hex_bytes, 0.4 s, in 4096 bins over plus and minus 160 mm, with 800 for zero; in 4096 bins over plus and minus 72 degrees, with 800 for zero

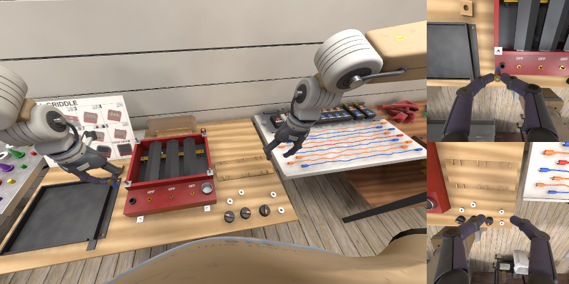R 221 404 273, 0 100 0, 99 0 16, 44, tips 0 -31 146, 0 30 146. L -320 412 188, -1 100 1, 98 1 21, 8, tips 0 12 145, 0 -13 146. Base. Camera 1455, 0 77 64, 100 0 0

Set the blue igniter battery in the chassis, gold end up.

806806804800800800A58800800800800800800735883B117FF801832FFF8007FC7FE8008017FF800800800
